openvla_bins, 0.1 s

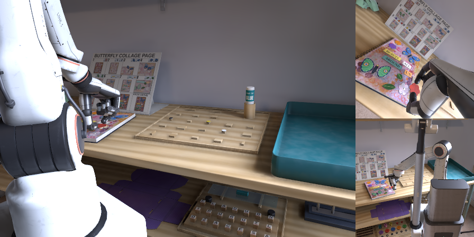R -275 29 949, 6 95 31, 35 -31 88, 18, tips 24 39 155, 24 92 157, 9 64 89, -14 61 80, -31 59 72. Base. Camera 353, -4 -95 -31

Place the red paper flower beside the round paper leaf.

121 131 131 128 128 128 5 128 128 128 128 128 128 128 128 128 128 128 128 128 128 128 128 128 128
